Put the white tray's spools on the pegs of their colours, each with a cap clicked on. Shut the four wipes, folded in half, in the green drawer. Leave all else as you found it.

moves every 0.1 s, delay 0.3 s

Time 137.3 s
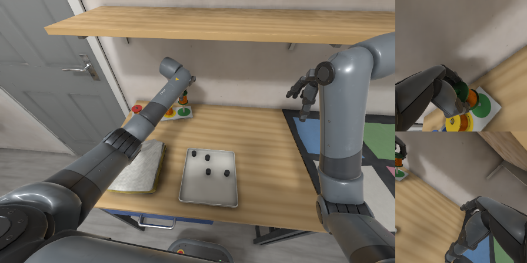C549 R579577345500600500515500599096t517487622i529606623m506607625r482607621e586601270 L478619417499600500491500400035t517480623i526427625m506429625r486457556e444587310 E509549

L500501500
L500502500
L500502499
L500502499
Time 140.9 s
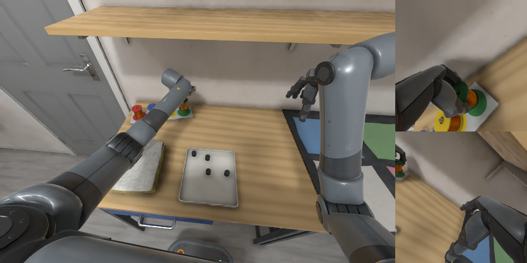C549 R579577345500600500515500599096t517487622i529606623m506607625r482607621e586601270 L477630417499600500491500400035t517480623i526427625m506429625r486457556e445589308 E509549

L500504499
L500504499
L500504500
L500504500
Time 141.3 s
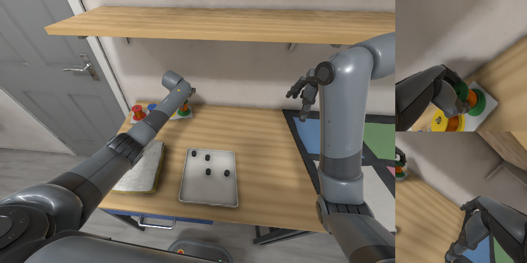C549 R579577345500600500515500599096t517487622i529606623m506607625r482607621e586601270 L477632417499600500491500400035t517480624i526427625m506429624r486457556e446590308 E509549

L500503500t500491498i500506499
L500502499m500504498
L500502499
Lt501489498m500505498
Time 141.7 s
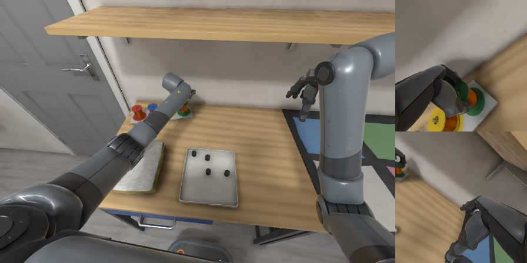C549 R579577345500600500515500599096t517487622i529606623m506607625r482607621e586601270 L477635417499600500491500400035t518480624i526427625m506429624r486457556e446590308 E509549

L500501500t501487498i500507499m500506498
L500501500t501486498i500508499m500507498
L501501499
L500501499i500508498
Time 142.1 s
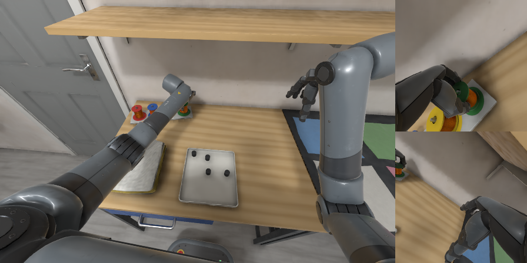C549 R579577345500600500515500599096t517487622i529606623m506607625r482607621e586601270 L477636417499600500491500400035t517480623i526427625m506429624r486457556e446590308 E509549

L500501500
L500501500t501489498i500507498m500506498
L500501500
L500502499
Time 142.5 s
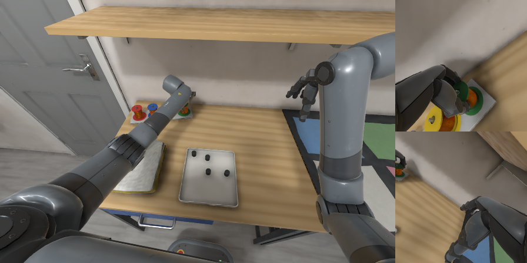C549 R579577345500600500515500599096t517487622i529606623m506607625r482607621e586601270 L477637417499600500491500400035t517479624i526427625m506429624r486457556e446590308 E509549

Lt501486497i500507499
Lt501484497i500508499m500507498
L500499500i500509499
hold
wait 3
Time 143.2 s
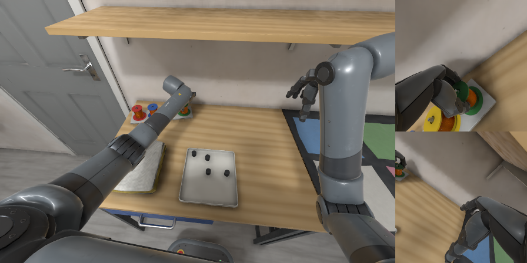C549 R579577345500600500515500599096t517487622i529606623m506607625r482607621e586601270 L477637417499600500491500400035t517479623i526427625m506429624r486457556e447590308 E509549

hold
L500500500t501491499i500505499m500504499
Lt500499500i500501500m500501500
Lt500501500i500499500m500499500
Lt500501500i500498500m500498500
Lt500501500i500498500m500498500
Lt500502500i500497500m500497500
Lt500508500i501493500m500492500r500501503
Lt500513500i501488500m500487500r500502506
Lt500512500i501488500m500487500r500502508
hold
Li500497500r500501504
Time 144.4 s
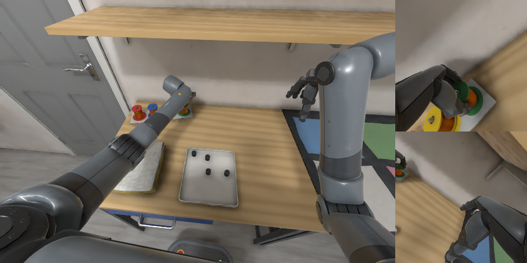C549 R579577345500600500515500599096t517487622i529606623m506607625r482607621e586601270 L477637417499600500491500400041t517482624i526424625m506425624r486457556e447590308 E509549

Lr500500503
Lr500500502
hold
hold
